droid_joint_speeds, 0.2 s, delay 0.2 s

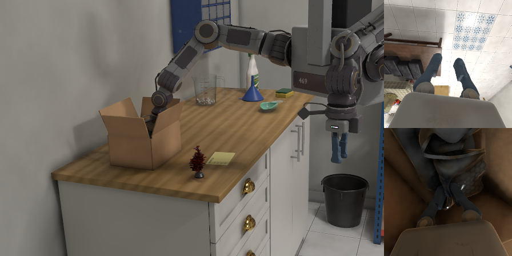R joints 116 44 6 78 28 -15 99, 403 -499 41, 12 -19 -97, 45 -86 23, 5. L joints 155 32 13 124 40 -29 -90, 328 281 194, -1 0 -100, -93 -37 1, 24. Torso joints 588. Base. Camera 1191 1025 592, -51 -82 -28, -84 54 -5

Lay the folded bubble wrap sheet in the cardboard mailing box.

[-0.02, 0.00, 0.01, -0.02, 0.00, -0.01, 0.00, 1.00, 0.00, 0.00, 0.00, 0.00, 0.00, 0.00, 0.00, 0.67, 0.000, 0.000, 0.000, 0.00]
